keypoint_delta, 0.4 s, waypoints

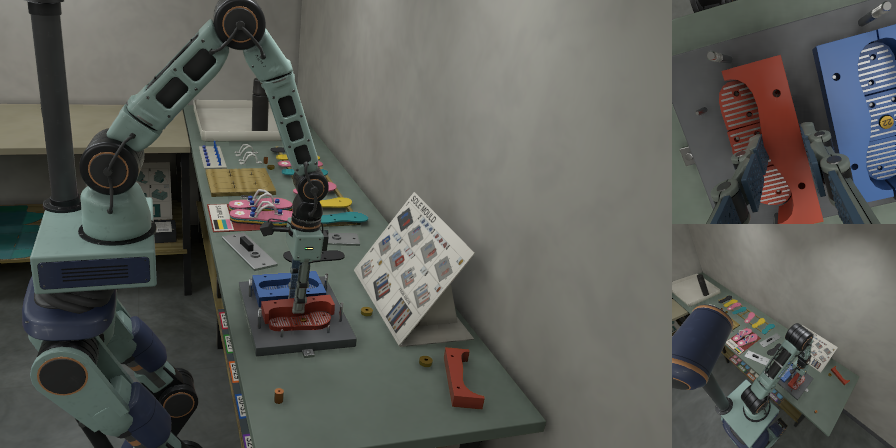R -30 756 1240, -5 100 -1, -27 -1 96, 34. Base. Camera 1559, 3 41 91, 100 -8 0

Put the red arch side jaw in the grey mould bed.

R499501503496501511502501489 B500500500
